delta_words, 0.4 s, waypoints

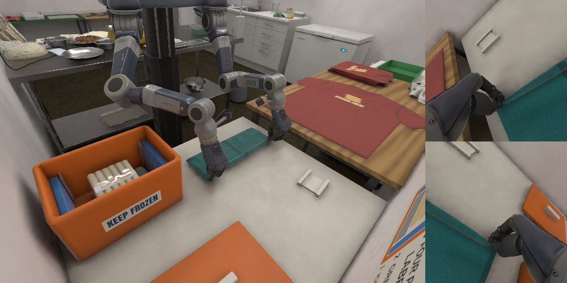R 33 557 527, -16 97 18, 63 24 -74, 0, tips 16 43 123, 25 50 126, 5 41 122, -10 43 56, -22 42 51. L 289 559 745, -16 97 18, -63 -24 74, 0, tips 15 -38 125, 27 -48 125, 7 -52 126, -10 -43 56, -22 -42 51. Base. Camera 597, 3 62 78, 100 -5 0

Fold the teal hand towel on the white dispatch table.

R right 5 down 15 near 7 tipaway 1 tipleft 1 open 1t504524487i494483492m499493495r500500500l500500500 L right 6 down 15 near 7 tipaway 1t504466483i492514493m497515491r500500500l500500500 B500500500
